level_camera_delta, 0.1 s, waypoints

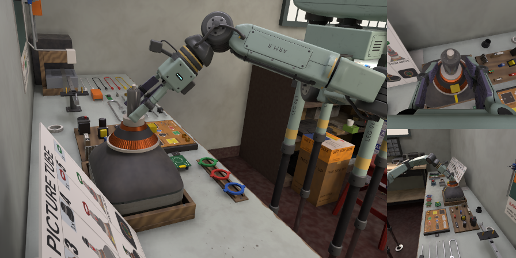R -110 223 637, -69 71 -16, -22 1 98, 60. Base. Camera 1209, 3 38 93, 100 -8 0

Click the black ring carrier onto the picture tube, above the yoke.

R531489507500500500505 B500500500
